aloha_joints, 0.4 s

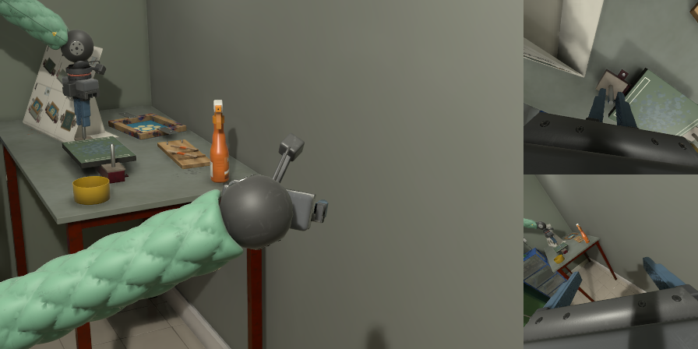R joints 19 26 4 91 93 -81 124, 817 -335 243, 34 90 -27, 91 -39 -13, 110. L joints 3 92 -39 92 -88 53 35, 510 818 86, 0 -1 -100, 57 -82 1, 19. Torso joints 757. Base. Camera 584 -1394 639, 18 93 -31, 98 -19 -1
[0.045, 1.614, -0.674, 1.605, -1.531, 0.933, 0.607, 0.17, 0.339, 0.447, 0.076, 1.592, 1.626, -1.408, 2.162, 1.00, 0.757, 0.000, 0.000, 0.000]

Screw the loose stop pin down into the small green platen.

[0.046, 1.611, -0.672, 1.607, -1.544, 0.936, 0.325, 0.00, 0.339, 0.447, 0.076, 1.592, 1.626, -1.408, 2.162, 1.00, 0.757, 0.000, 0.000, 0.000]
